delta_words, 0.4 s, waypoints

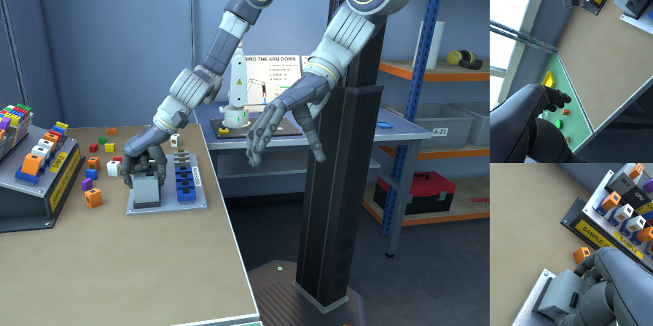R -219 384 747, 1 100 -1, -98 1 -20, 32, tips 13 13 124, 14 75 125, 7 45 63, -10 43 56, -22 42 51. L 80 242 577, 7 92 -38, 98 0 19, 96, tips 15 12 123, 21 -106 124, 4 -106 125, -13 -107 122, -28 -104 102. Base. Camera 1244, 1 40 91, 100 -3 0

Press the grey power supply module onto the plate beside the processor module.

R down 1 tipaway 0 open 5t500496500i500504500m500500500r500500500l500500499 L right 0 B500500500
